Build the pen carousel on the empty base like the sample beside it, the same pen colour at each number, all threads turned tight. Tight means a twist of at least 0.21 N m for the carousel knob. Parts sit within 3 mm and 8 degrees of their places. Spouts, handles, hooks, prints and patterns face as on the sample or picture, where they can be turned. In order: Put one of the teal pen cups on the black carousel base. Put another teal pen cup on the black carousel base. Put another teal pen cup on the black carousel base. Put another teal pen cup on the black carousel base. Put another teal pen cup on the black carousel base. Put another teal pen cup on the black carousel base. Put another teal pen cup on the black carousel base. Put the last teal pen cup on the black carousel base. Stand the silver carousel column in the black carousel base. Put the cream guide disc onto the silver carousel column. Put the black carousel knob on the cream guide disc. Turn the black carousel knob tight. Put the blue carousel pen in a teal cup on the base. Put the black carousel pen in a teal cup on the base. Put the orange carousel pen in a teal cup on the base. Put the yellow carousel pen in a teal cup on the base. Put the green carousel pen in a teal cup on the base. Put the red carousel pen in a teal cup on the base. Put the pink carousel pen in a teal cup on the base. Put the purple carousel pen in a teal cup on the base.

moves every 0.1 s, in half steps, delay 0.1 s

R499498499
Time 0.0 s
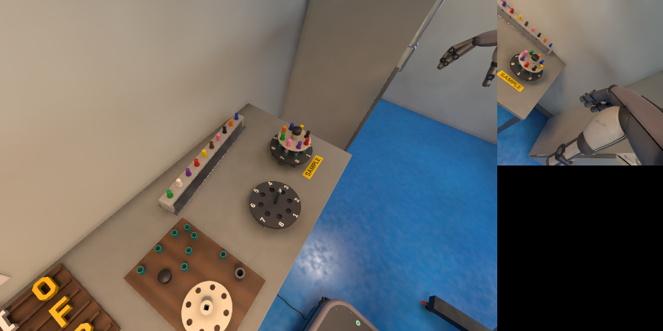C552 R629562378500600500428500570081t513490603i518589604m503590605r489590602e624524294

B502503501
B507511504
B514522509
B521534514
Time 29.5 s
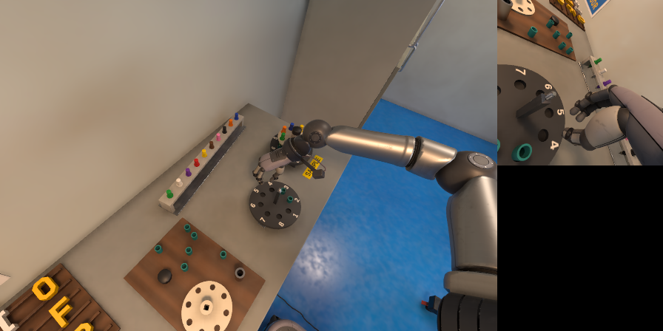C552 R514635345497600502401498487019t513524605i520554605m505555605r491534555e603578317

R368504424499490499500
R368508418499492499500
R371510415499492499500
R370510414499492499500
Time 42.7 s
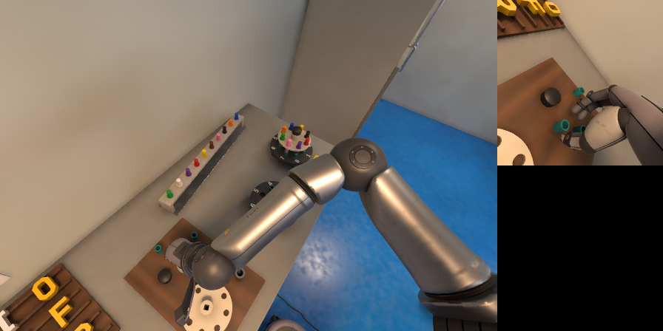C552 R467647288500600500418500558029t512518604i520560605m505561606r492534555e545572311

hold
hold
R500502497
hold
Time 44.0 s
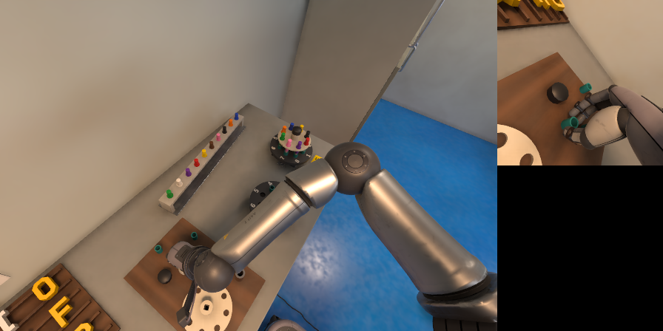C552 R467650288500600500418500558011t513526605i520551605m505550606r492534555e545573311

R500496500t500499500i500495500m500499500
R501482501500502500500t500502500i500499500m500499500
R508466506500506500500t501507498i499499499m500497498r500500499
R527450526500514500500t501511497i499498499m500496498r500500497e536478515
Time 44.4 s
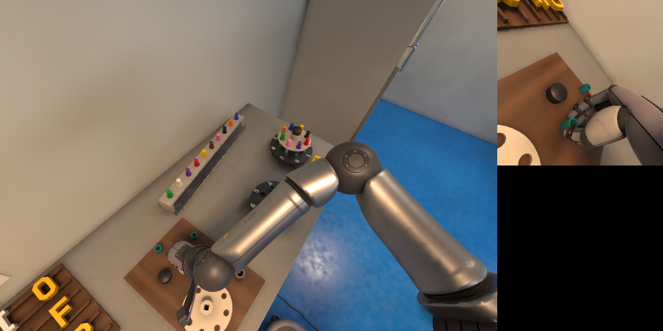C552 R467648289500600500419500558011t513526605i520549606m505549606r492534555e545572311

R551446548500524500500t501508498m500497498e559476524
R575452575500532500500t500507498i500496499m500496499e585480535
R593462591500536500500r500500498e601486537
R603472601500538500500r500500498e609494535
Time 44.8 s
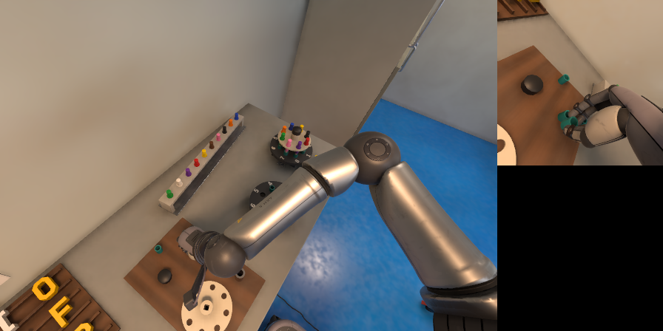C552 R478640300500600500429500571009t513527604i520550606m505549606r492534552e556569315

R606480604500540500500e612500529
R607486605500540500500t500508498m500496498r500501498e615506523
R607488605501542499500t500509498i499495499m500495498e615514518
R609490604501542499500i499495498r500501498
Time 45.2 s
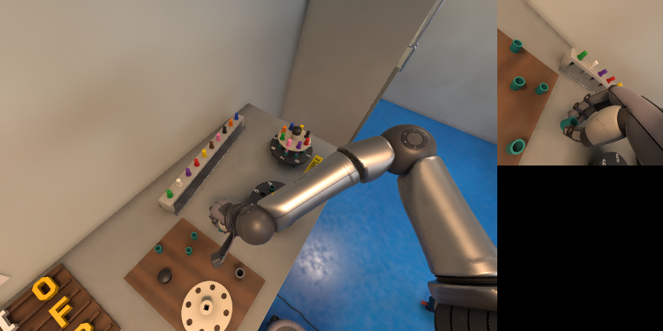C552 R492638315500600500444500583009t513527605i521549606m505548606r491535550e574569319

R609492604501542499500t500509497r500501498
R606494604500540500500
R602498599500538500500
R585506585500532500500
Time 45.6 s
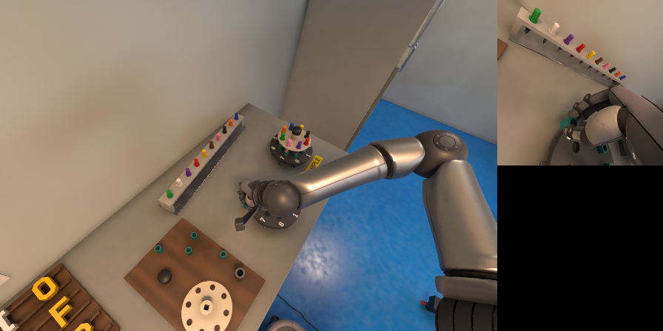C552 R509637331500600500463500593009t513527604i521549605m506548606r491536548e591573320

R566512564501526499500
R541512538
hold
R507502507501504499500
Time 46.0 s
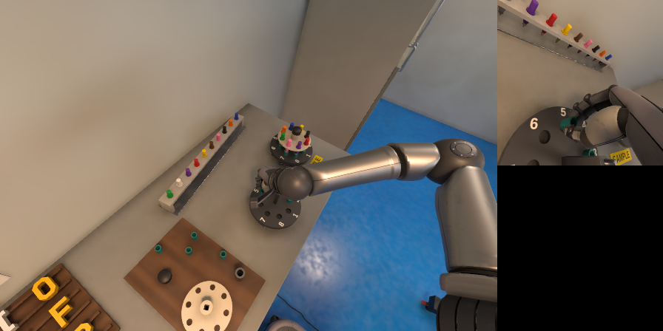C552 R517639339500600500473500596009t513527604i521549605m506548606r491536548e597576319

R501500501
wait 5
R497498497
hold
hold
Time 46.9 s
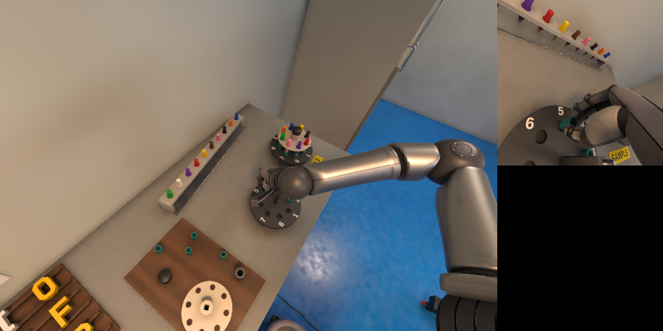C552 R517639340500600500474500597009t513527604i521549605m506548606r491536548e597576319

hold
R500504500501500499500
R500508500504500499500
R500512500
R501510499
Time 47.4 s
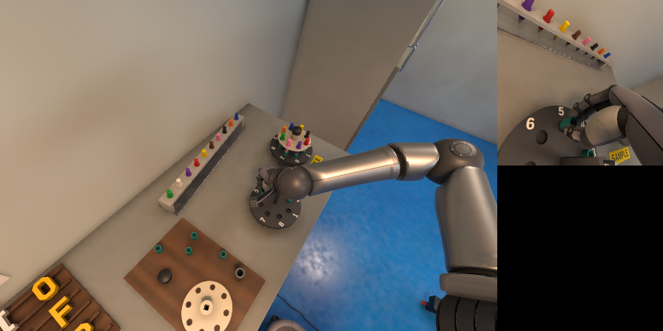C552 R517640340501600502474499597009t513527604i521549605m506548606r491536548e597576319

R501510499501500499500
R501512499
R499514499
R499514499
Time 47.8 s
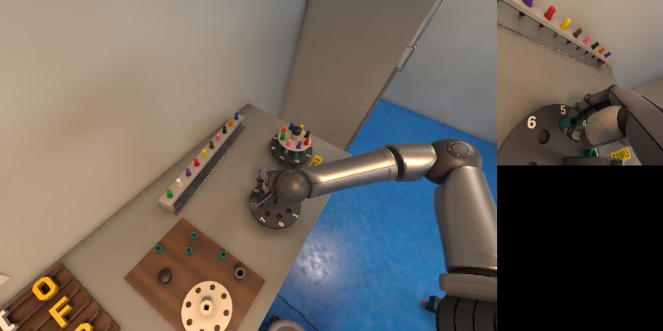C552 R518642340501600502474498597009t513527604i521549605m506548606r491536548e596576319

hold
hold
hold
hold
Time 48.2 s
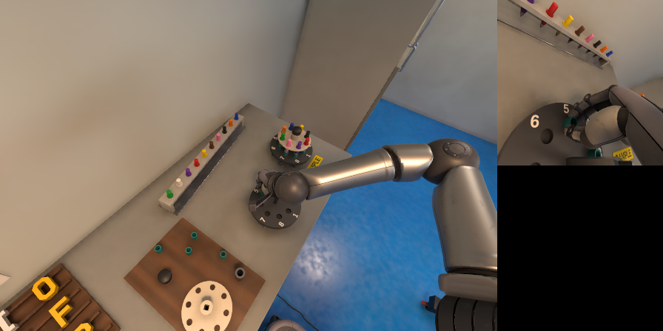C552 R518644340501600502474498597009t513527604i521549605m506548606r491536548e596576319

R500500497t500507498i499497499m500496498r500501499
R500502497t500502500i500499500m500499500r500500499
Rt500499500i500501500m500501500r500499500
R499498499t500498500i500502500m500502500r500499501
R499486499t500497500i500503500m500504500r500500501
